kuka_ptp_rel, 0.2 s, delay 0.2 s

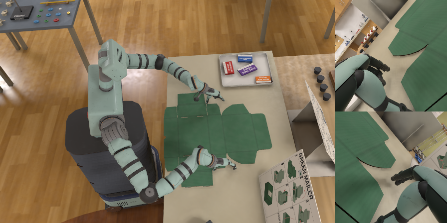R joints 35 67 -25 104 57 -69 67, 580 -364 13, 12 -1 -99, 99 -12 12, 81, tips 10 -11 102, 18 89 104, 3 90 105. L joints 66 32 -50 89 48 -85 80, 634 60 15, 13 -1 -99, -98 13 -13, 60, tips 14 11 102, 13 -88 104, 5 -36 62. Torso joints 165. Base. Camera 356 -1067 1519, 0 59 -80, 98 -14 -11

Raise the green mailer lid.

L: GRIP(58.7)
L: SET_thumb({thumb_x -0.7, thumb_y -1.0, thumb_z 0.1})
